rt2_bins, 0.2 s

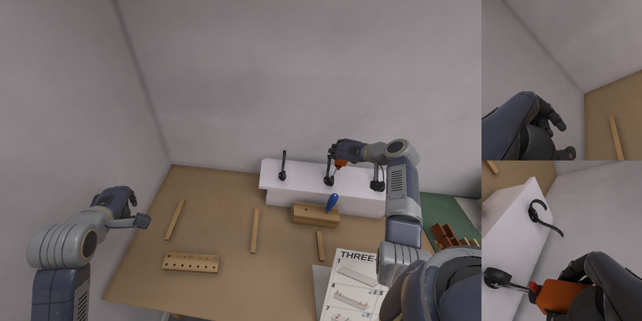R 592 -518 1145, 53 -38 -76, 57 82 -2, 36, tips 14 20 124, 21 71 125, 4 72 125, -12 69 122, -27 67 109. L 459 213 1216, 26 0 -97, -97 -1 -26, 13, tips 15 -27 124, 15 -67 126, 6 -43 74, -10 -41 66, -22 -39 60. Base. Camera 111 -16 1708, 69 -14 -71, -20 -98 0

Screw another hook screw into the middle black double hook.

0 128 128 120 128 128 128 200 128 128 128 128 128 128 128 128 128 128 128 128 128 128 128 128 128 128 128 128 128 219 128 128 128 128 128 128 128 128 128 128 128 128 128 128 128 128 128 128
